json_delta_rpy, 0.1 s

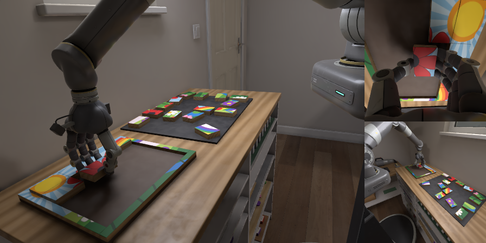R 740 63 57, 3 -1 -100, 90 -44 4, 48, tips 0 -38 175, 30 34 178, 0 34 178, -30 34 178. Base. Camera 448 625 385, 10 -93 -36, -99 -7 -8

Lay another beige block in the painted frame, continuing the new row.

{"arm": {"position": {"x": 0.5, "y": 0.9, "z": -6.2}, "rotation": {"roll": 0.0, "pitch": 0.0, "yaw": -0.3}, "grip": 0.22}}
